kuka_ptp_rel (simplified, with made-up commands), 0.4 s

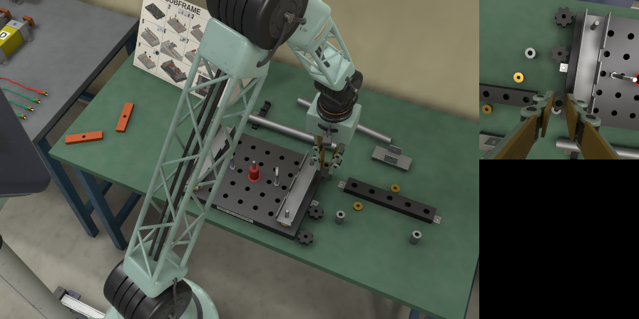R joints 37 29 122 -2 29 -17, 523 -381 144, 0 -2 -100, 32 95 -2, 23. Torso joints 92. Base. Camera -335 -282 1368, 57 10 -82, 12 -99 -4

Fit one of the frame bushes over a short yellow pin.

PTP_REL {A1 -4.92, A2 1.32, A3 -2.85, A4 0.00, A5 1.56, A6 4.92}
GRIP(13.4)
